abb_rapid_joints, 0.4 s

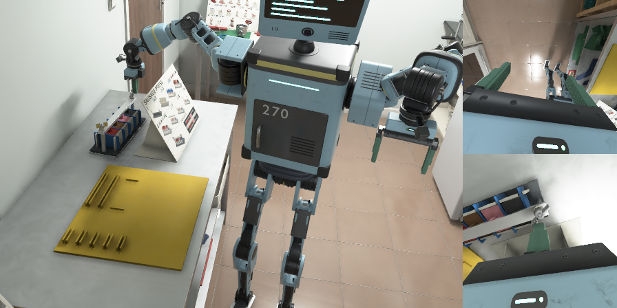R joints 82 138 -116 68 -64 62 9, -205 -772 169, -3 0 -100, -100 -4 3, 0. L joints -27 144 38 74 134 -93 18, 478 355 506, 0 0 -100, 0 -100 0, 110. Torso joints 517. Base. Camera 1564 244 1130, -81 -24 -54, -33 94 7
T_ROB_R: MoveAbsJ [81.6,138.2,-116.3,68.0,-64.0,62.0,8.6], vmax, fine, tool0;
T_ROB_R: g_MoveTo 0.0;
T_ROB_L: MoveAbsJ [-26.5,144.4,37.8,73.7,133.5,-92.8,18.5], vmax, fine, tool0;
T_ROB_L: g_MoveTo 110.0;
Set_torso [517.1];
Set_base [0.0,0.0,0.0];

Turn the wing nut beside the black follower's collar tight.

T_ROB_R: MoveAbsJ [84.9,131.5,-117.3,56.2,-61.7,65.8,6.0], vmax, fine, tool0;
T_ROB_L: MoveAbsJ [-26.5,144.5,37.8,73.8,133.6,-92.7,18.6], vmax, fine, tool0;
Set_base [0.2,0.0,0.0];
